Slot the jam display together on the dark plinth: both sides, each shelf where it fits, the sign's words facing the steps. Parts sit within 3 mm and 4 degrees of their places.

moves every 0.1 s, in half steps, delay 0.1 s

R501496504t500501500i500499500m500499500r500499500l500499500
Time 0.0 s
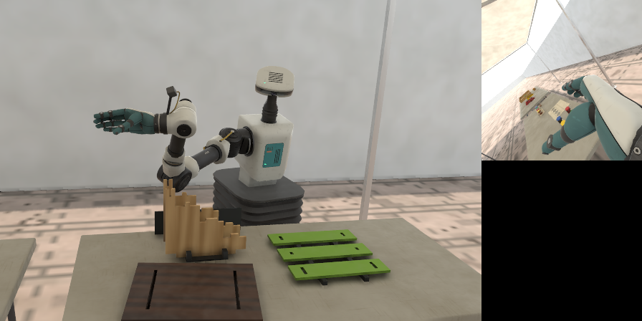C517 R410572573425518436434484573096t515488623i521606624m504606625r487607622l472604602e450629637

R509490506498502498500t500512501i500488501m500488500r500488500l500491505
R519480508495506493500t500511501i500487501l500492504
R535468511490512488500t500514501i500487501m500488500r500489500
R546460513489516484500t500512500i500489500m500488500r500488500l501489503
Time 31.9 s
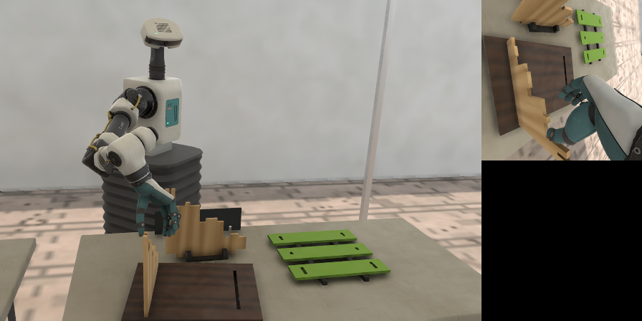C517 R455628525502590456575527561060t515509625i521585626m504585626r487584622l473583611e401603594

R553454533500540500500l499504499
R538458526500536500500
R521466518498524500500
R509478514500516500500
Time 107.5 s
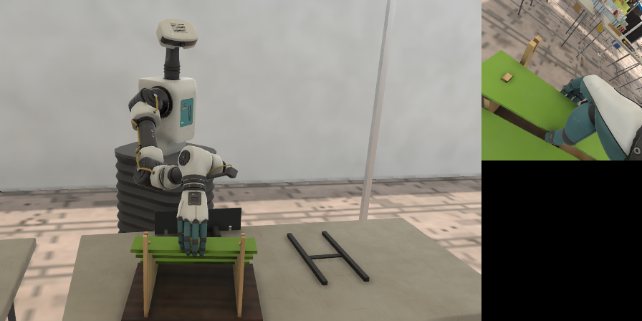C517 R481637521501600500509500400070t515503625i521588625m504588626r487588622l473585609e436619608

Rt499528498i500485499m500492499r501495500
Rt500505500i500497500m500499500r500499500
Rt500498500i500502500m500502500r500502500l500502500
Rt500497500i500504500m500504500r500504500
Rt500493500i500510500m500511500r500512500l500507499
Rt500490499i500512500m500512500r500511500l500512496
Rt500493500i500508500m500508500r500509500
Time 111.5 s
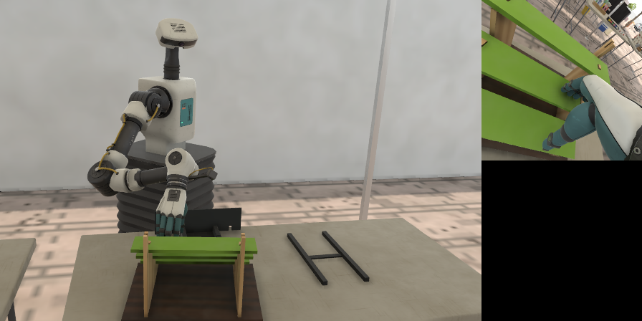C517 R463649554500600498492498400094t515492624i521601626m504601625r487602622l473598606e396627615

hold
R502500502t500503501i500498501m501498501r500498500l499502499
R502494502t500513503i500493502m500495501
R505482505502498498500t500524503i499488502m500492501
R508470510501496496500t501535501i499482502m500488500
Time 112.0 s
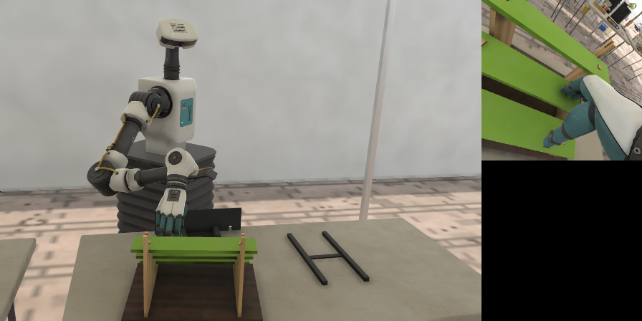C517 R463647554501600499492499400069t515509628i521591628m504595626r487600622l473597606e396626614

R517460520497490493500t501532498i499484501m500491500
R523460527495484493500t499479497i501511498m500506500
R528468532496482491500i501516497
R529478530496482491500
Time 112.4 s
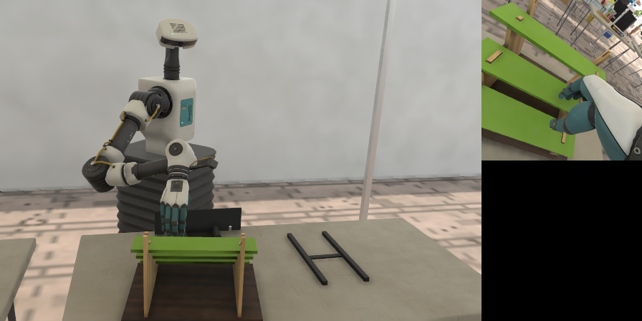C517 R468641559507600496503496400081t515501626i521596626m504598626r487600622l473598606e392621611

R522486523498486491500
R515492517499490494500
R508494510
hold
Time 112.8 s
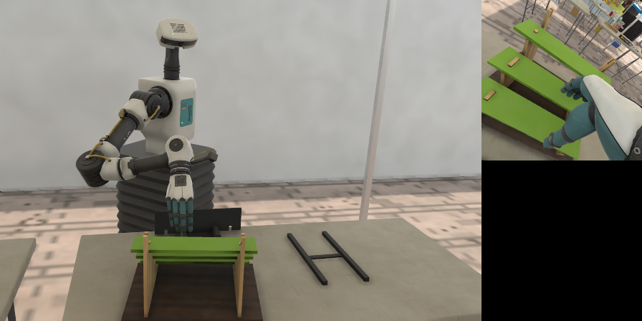C517 R470639562510599496509495401089t515495625i521599625m504599626r487600622l472598606e388616610

hold
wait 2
R504498503
R506498501
hold
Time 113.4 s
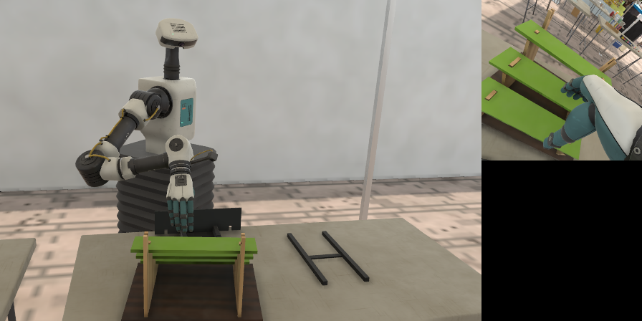C517 R470639562511599496509495400089t515495625i521599625m504599626r487600622l472598606e389618611

hold
hold
B497500502
B489501509
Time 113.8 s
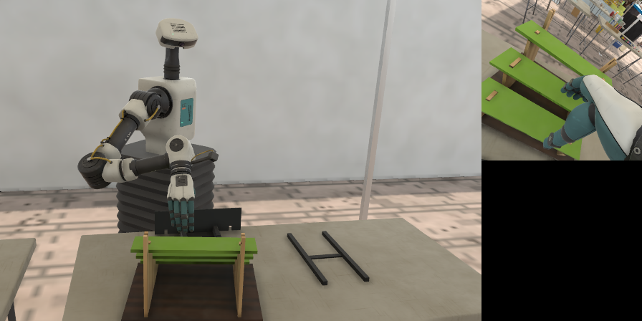C517 R471639562510599496509495400089t515495625i521599625m504599626r487600622l472598606e389619611

R500496502498500500500 B478502518
B466503527
B455503535
B447503542
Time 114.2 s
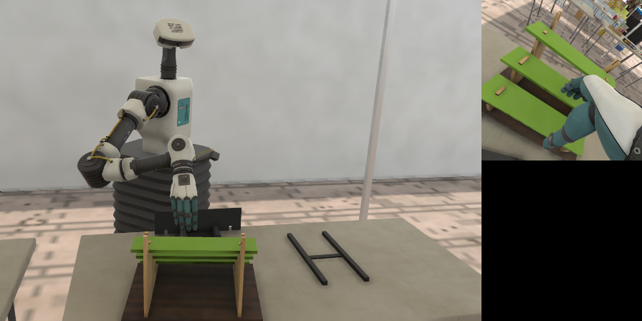C517 R472640570511599496515495401089t515495625i521599625m504599626r487600622l472598605e385617615

R495496503 B440503547
B435503552
B434503553
B435502553
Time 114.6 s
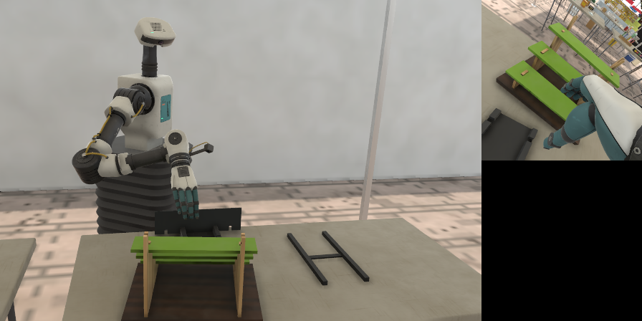C517 R469639593511599498531494405089t515495625i521599625m504599626r487600622l472598605e378618622

B436502551
B441503547
B448503541
B457503535
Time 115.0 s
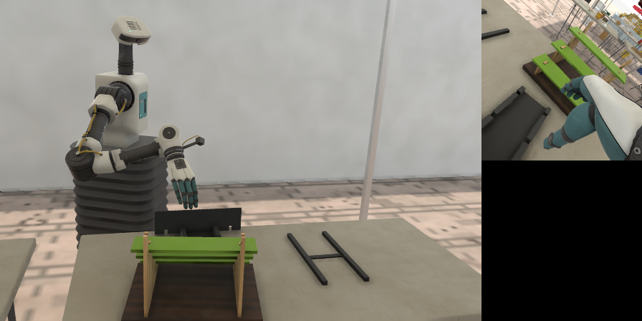C517 R464639610512599499543494410089t515495625i521599625m504599626r487600622l472598605e370618628

B467502527
B478502518
B490501508
hold
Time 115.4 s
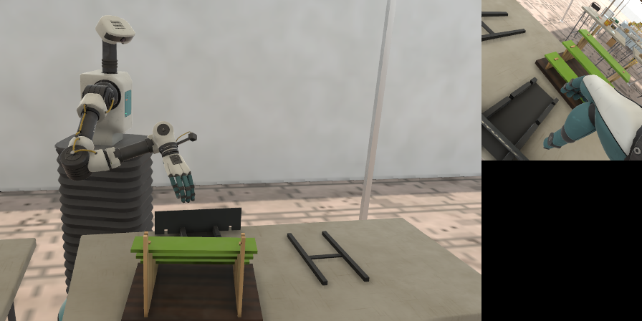C517 R461639619512599500549495413089t515494625i521599625m504599626r487600622l472598605e367619631

hold
hold
hold
hold
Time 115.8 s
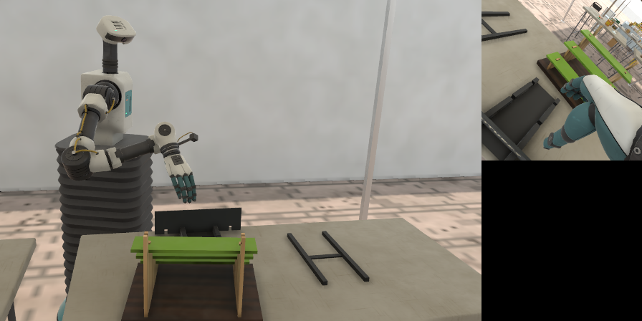C517 R462640619511599500549495413089t515494625i521599625m504599626r487600622l472598605e367618630

hold
hold
hold
R506504511500496498500t500502500i500496500m500497500r500497500l500496502
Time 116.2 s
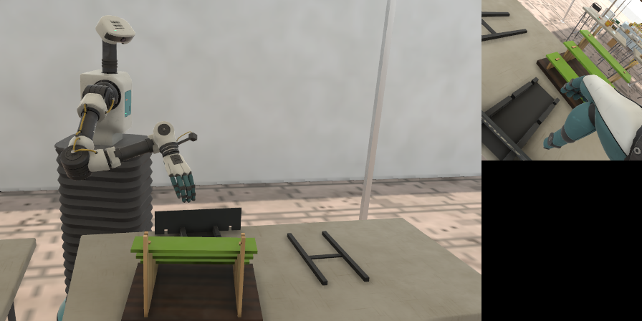C517 R461639619511599500549494413089t515494625i521599625m504599626r487600622l472598605e367619630

R512512523501490494500t500510500i500488500m500489500r500489500l500489504
R520524543500478490500i500488500m500489500r500488500
R527536562499468484500t500509499i500495500m500490500r500489500l500497501
R528542577500464478500t500507499i500496500r500495500l500498500
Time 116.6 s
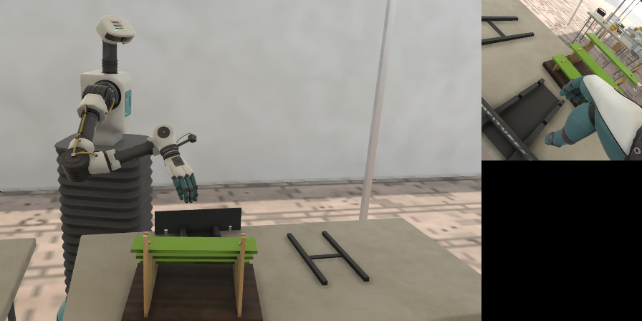C517 R465645626518598503560491421067t515505625i521587625m504588626r487588622l472589609e365626635

R527544581499464475500t500503500m500497500r500497500
R521540571498468477500t500503500
R515538558498474481500t501514499i500492499m500495499
R509528536498484487500t500505500i500497500m500498500
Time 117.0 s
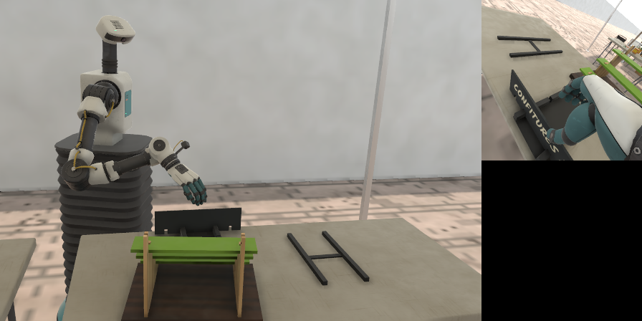C517 R470652640531595507574481435060t515509624i521584625m504585626r487585622l472587609e359638648

R505518517t500498500i500501500m500501500
hold
Rt500495500i500503500
R500498502
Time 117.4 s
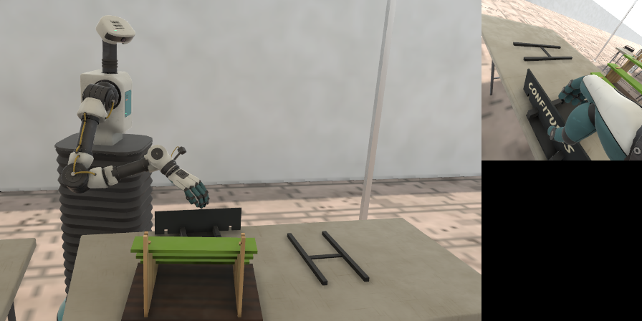C517 R471656643534594508576478439058t515511624i521583625m504584625r487585622l472587609e358641652

hold
hold
R502506502
R502516502
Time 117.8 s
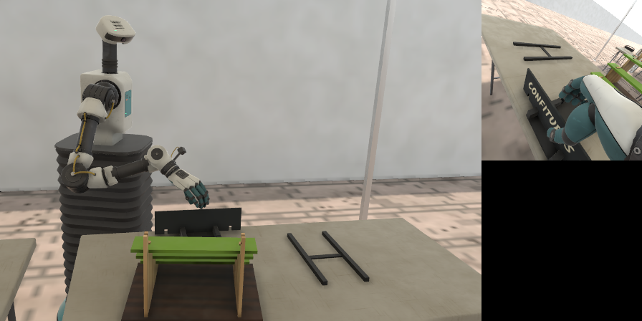C517 R471657643534594508576478439060t515510624i521584625m504585625r487585622l472587609e358641652

R500534502500498502500
R500546500
R500550500
R500544502
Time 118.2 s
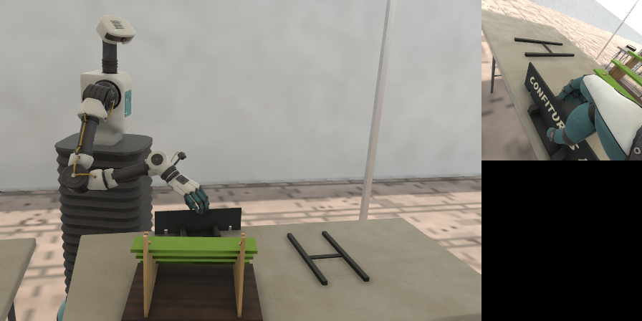C517 R471665642533594508576478439060t515510624i521584625m504585625r487585622l472587609e357644657

R500528502
R500514502
R502504502
hold
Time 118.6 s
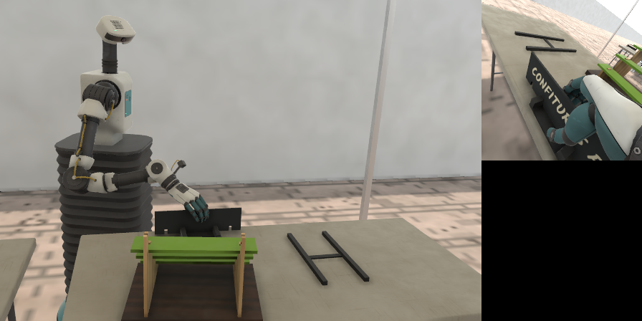C517 R471670643533594508576478439060t515509624i521584625m504585625r487585622l472587609e357646660

hold
hold
Rt500515500i500487500r500486500
Rt499524501i502492502r497490502
Rt502535495i501484499r499482497
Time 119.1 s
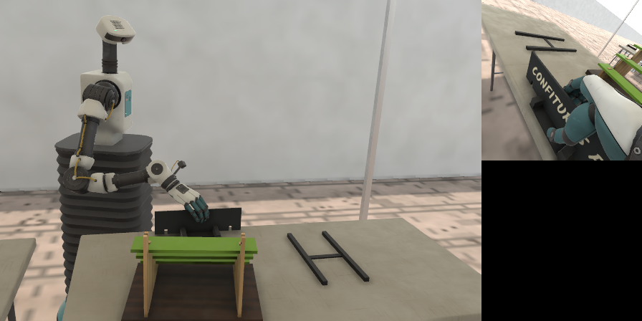C517 R471670643533594508576478439050t515516625i521578626m504585625r487578622l472587609e357646660

Rt504534491i501482496r500483495
Rt505530489i500482496r502483495
Rt504519492i500482495r502484493
Rt504529484i499483495r502485492
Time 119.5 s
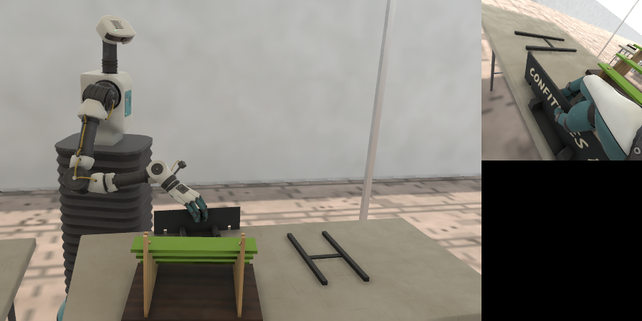C517 R471670642533594508576479439014t519548620i523570625m504585625r487556617l472587609e357646660

Rt503532479r502486491
Rt500532478r502487490
Rt499532475r502488489
Rt497533474
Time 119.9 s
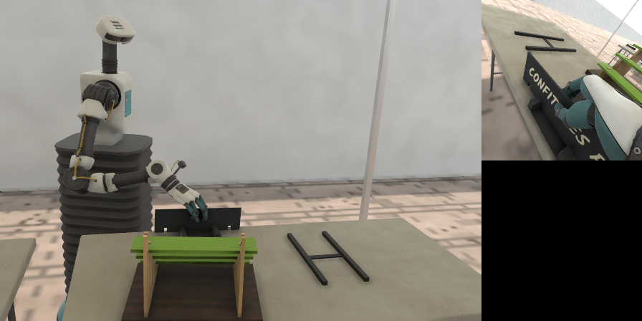C517 R471670643533594508576478439010t522553619i523572625m504585625r489547611l472587609e357646660

Rt496534472r502488490
hold
hold
R500488502
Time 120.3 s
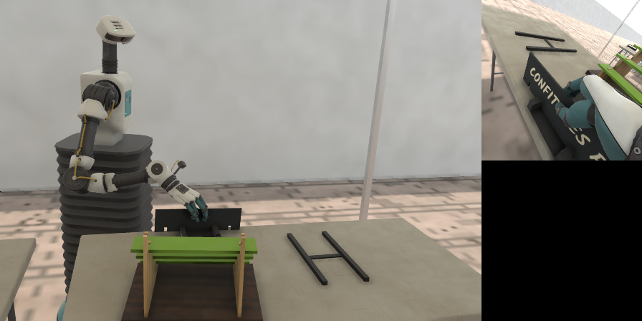C517 R471670643533594508577478439009t521555619i523574626m504585625r488547611l472587609e357646660

R500478502
R500462502
R499450504
R500438502
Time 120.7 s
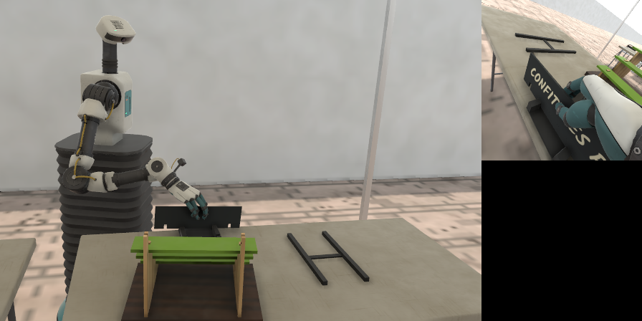C517 R471665642533594508577478439009t521555619i522574626m504585625r488547611l472587609e357643656

R500428502
R500422502
R500420502
R502428502
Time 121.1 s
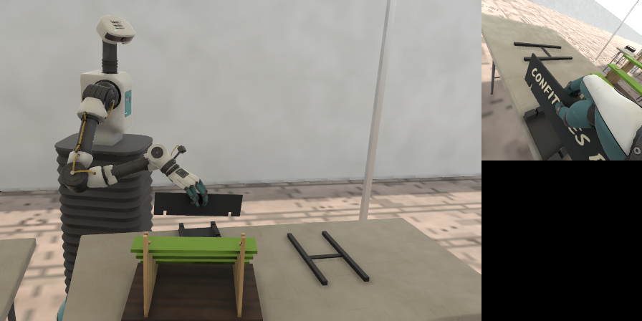C517 R470649642533594508576478439009t521556618i522575626m504585625r488546610l472587609e359636645

R502438502
R502458502
R502474502
hold
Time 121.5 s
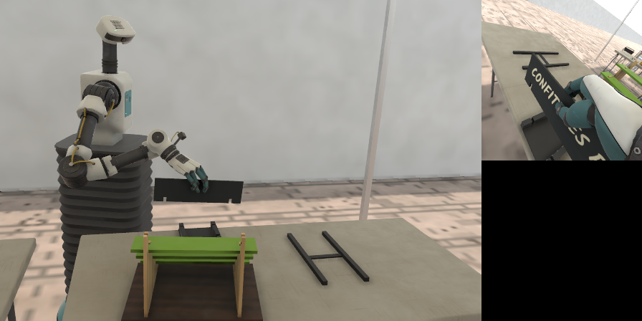C517 R470641642533594508576479439009t521556618i522575626m504585625r488546610l472587609e361629638

R501494504
hold
hold
hold
B502498498
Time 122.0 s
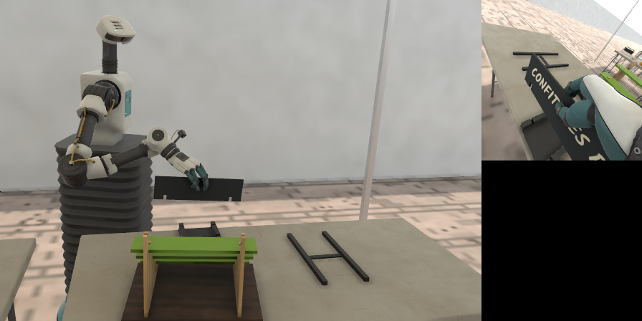C517 R470640642533594508576478439009t521556618i522575626m504585625r488546610l472587609e361629638

B509493491
B520486482
B530479473
B537473465
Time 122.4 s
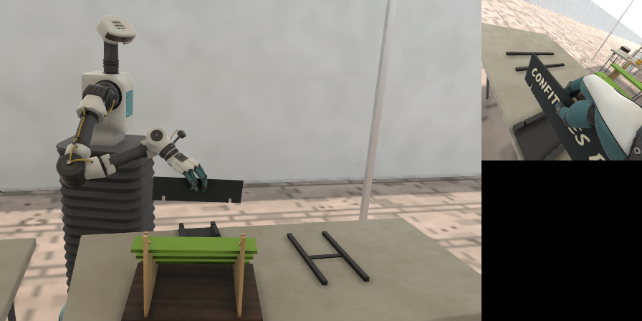C517 R471639632534594506573478436009t521556618i522575626m504585625r488546610l472587609e363629632

B542469460
B545467458
B546466457
B544468458
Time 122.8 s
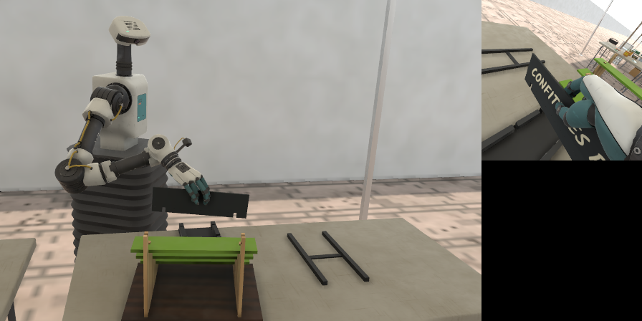C517 R475640603534594502565479427009t521556618i522575626m504585625r488546610l472587609e366628617

B540471462
B533476468
B525482477
B515489486
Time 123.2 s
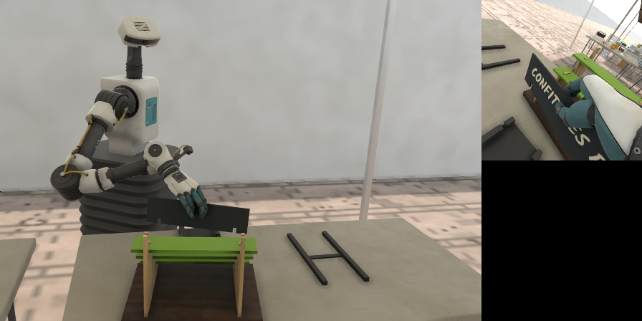C517 R475640581534594500558479421009t521556618i522575626m504585625r488546610l472587609e367628606

hold
hold
hold
hold
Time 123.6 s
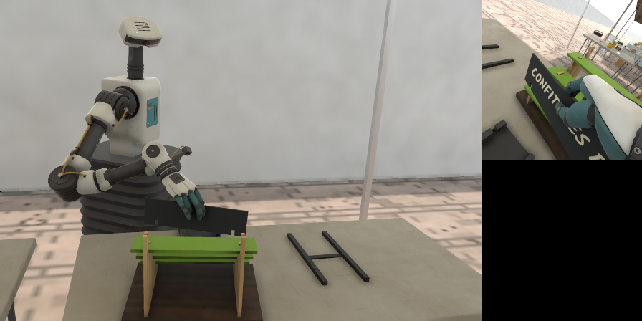C517 R473639580534594499557478421009t521556618i522575626m504585625r488546610l472587609e367629605

hold
hold
hold
hold
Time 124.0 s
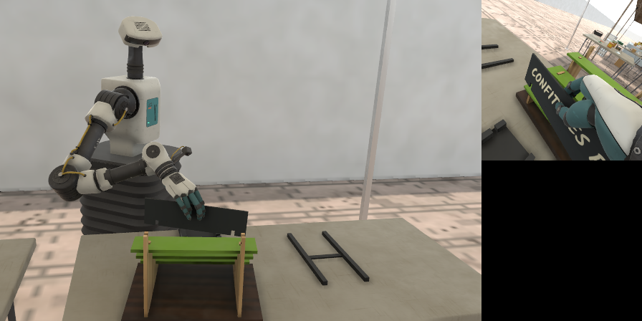C517 R474640579534594499557479420009t521556618i522575626m504585625r488546610l472587609e367629605

hold
R505490493
R510482480500500502500
R518472461497498504500
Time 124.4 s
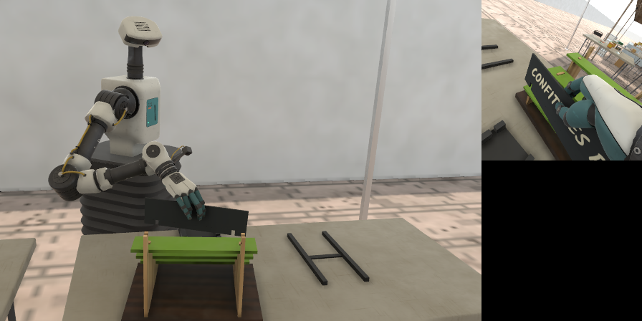C517 R475638576533594499557479421009t521556618i522575626m504585625r489546610l472587609e368627603

R523462445497496506500
R530448428497496506500
R532440419497496506500
R531438416495496503500
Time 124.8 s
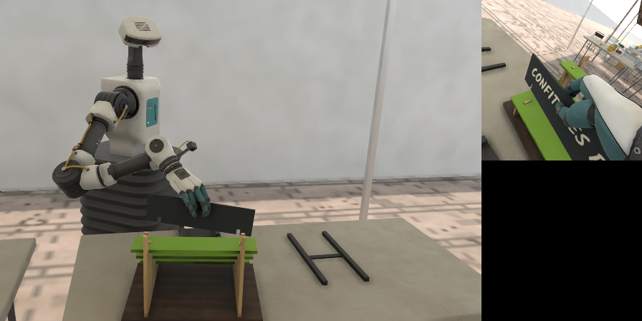C517 R480630563530595498560480423009t521556618i522575626m504585625r489546610l472587609e377622597

R528438418496496501500
R524436417498494502500
R520436416498494500500
R517438416496494497500
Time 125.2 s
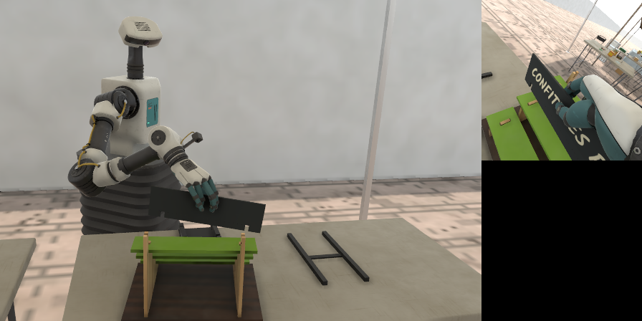C517 R485616543529596498564479426009t521556618i522575626m504585625r489546610l472587609e392618593

R508444416494494497500
R498446414495494495500
R489448408496494491500
R478456412494494489500
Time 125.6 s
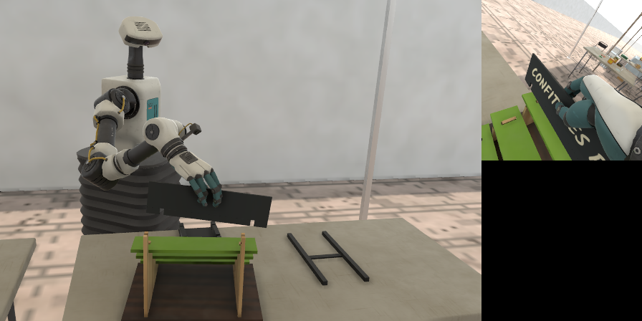C517 R486607526532595498566476429009t521556618i522575626m504585625r489546610l472587609e401610589

R473468421492496488500
R471484437494498489500
R475496452496498491500
R485508475497498493500
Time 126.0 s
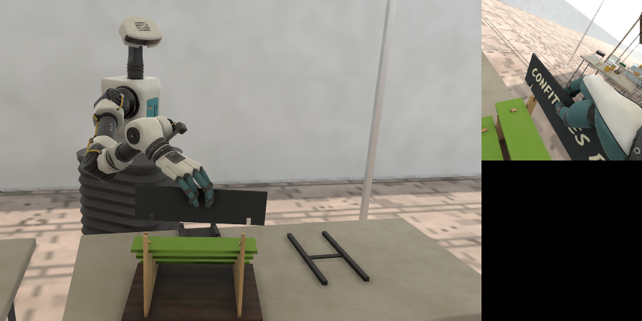C517 R481604512539592496566469432009t521556618i522575626m504585625r489546610l472587609e400603586

R492514490
R498516502
R499510504
R499502504
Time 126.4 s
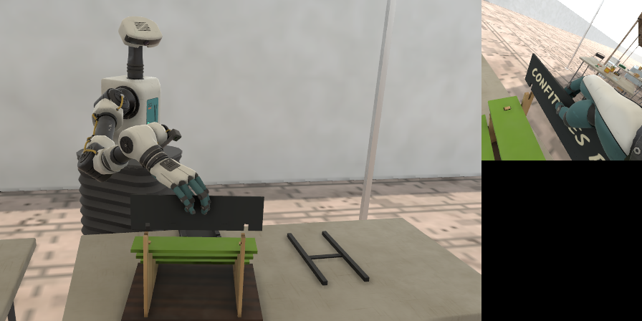C517 R480608510541591495566467432009t521556618i522575626m504585625r489546610l472587609e399604586

hold
hold
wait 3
R497494507
R495494507
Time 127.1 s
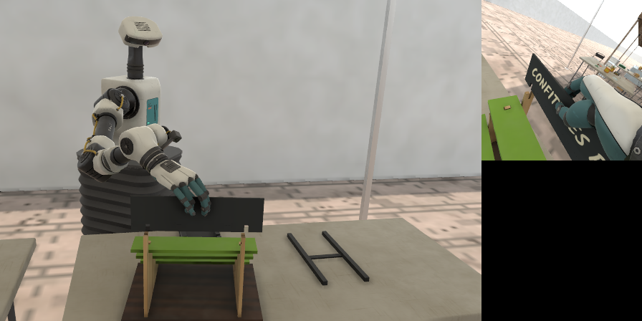C517 R480608510540591495566467432009t521556618i522575626m504585625r489546610l472587609e398604586

R495494505
R497494504
hold
hold
R499498504
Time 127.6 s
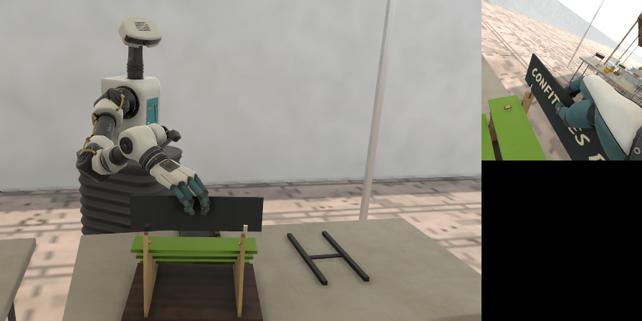C517 R480607510540591495566467432009t521556618i522575626m504585625r489546610l472587609e398604586

R498502502
R498504502
R498502502
hold
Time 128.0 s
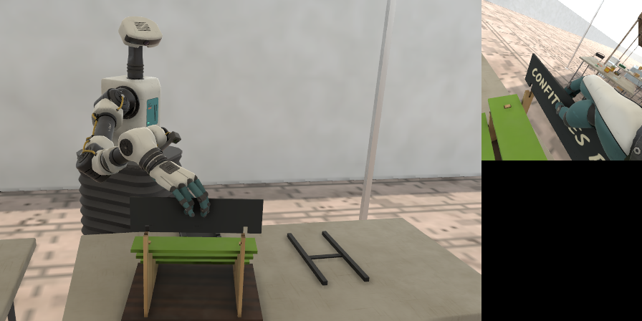C517 R480609510540591495566467432009t521556618i522575626m504585625r489546610l472587609e398604586

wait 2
R499498504
R499502504
R497504504
R498506502
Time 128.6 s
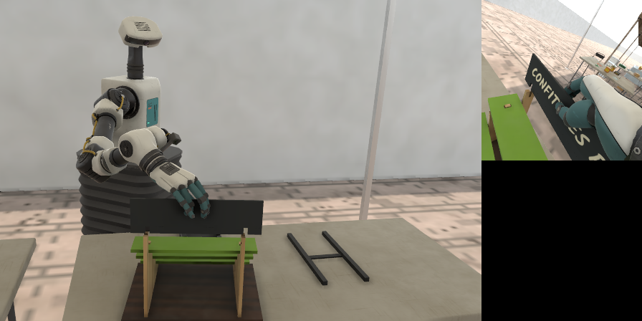C517 R480610510540591495566467432009t521556618i522575626m504585625r489546610l472587609e397605587

R497504504
R499506506
R499506506
R499506504
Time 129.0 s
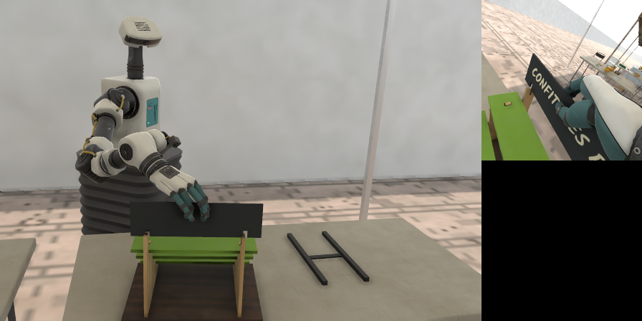C517 R480612510540591495566467432009t521556618i522575626m504585625r489546610l472587609e397605587

R497506504
R497506504
R495506503498500498500
R495506503
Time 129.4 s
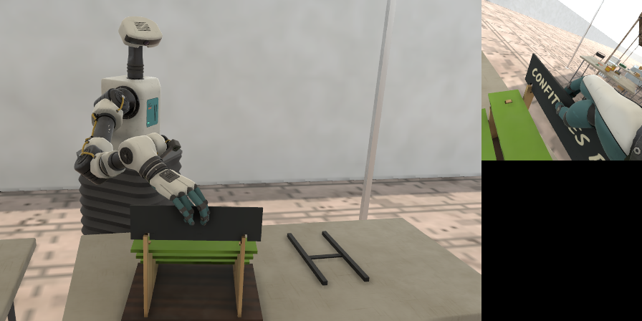C517 R480615510541591495566467433009t521556618i522575626m504585625r489546610l472587609e395606587

R495506503
R495504503500500498500
R495502503
R493498503
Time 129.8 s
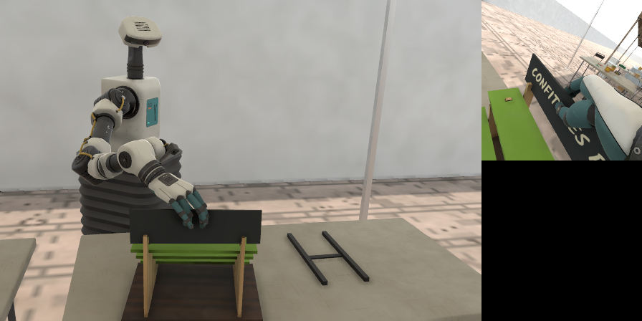C517 R479616510542591495566466433009t521556618i522575626m504585625r489546610l472587609e393607587

R493498505
R491498504
R493500503
R498500502
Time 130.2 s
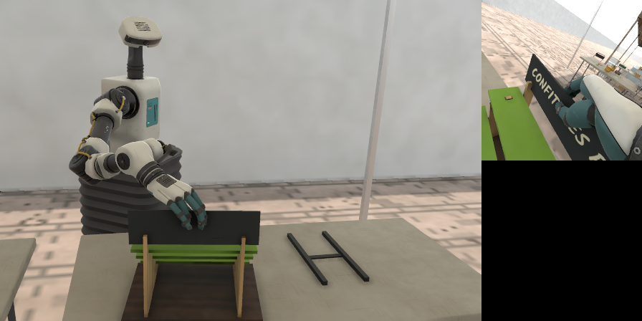C517 R478617510542591495566466433009t521556618i522575626m504585625r489546610l472587609e392606587

R501500504
R503498505
R503498505
R499498504
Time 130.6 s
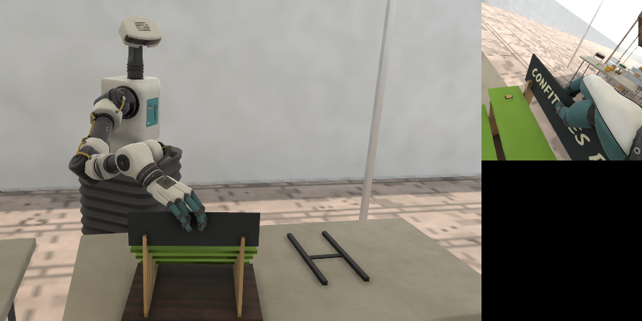C517 R479618510542591495566466433009t521556618i522575626m504585625r489546610l472587609e393607587

R497498504
hold
hold
R497496504
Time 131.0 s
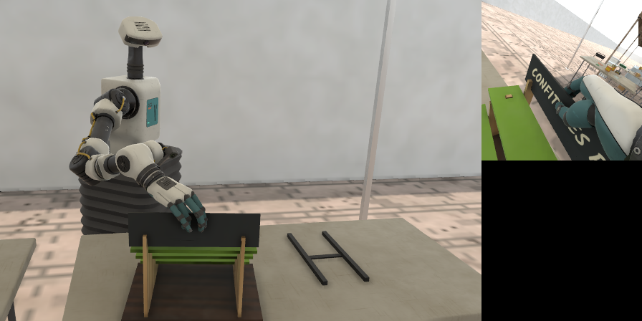C517 R478618510542591495566466433009t521556618i522575626m504585625r489546610l472587609e392607587

R497498504
R499502504
R499504504498500502500
R499508504
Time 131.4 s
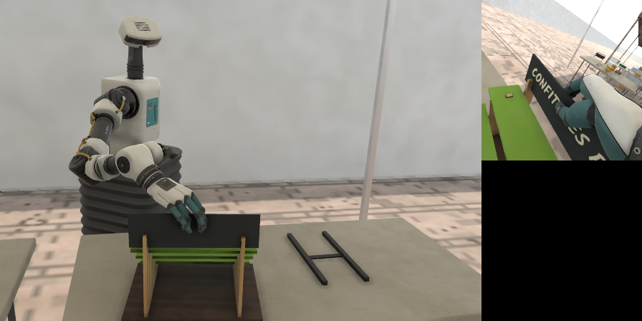C517 R478620510542591495566466433009t521556618i522575626m504585625r489546610l472587609e392607587

R499506504
R499506504
R497504504
hold
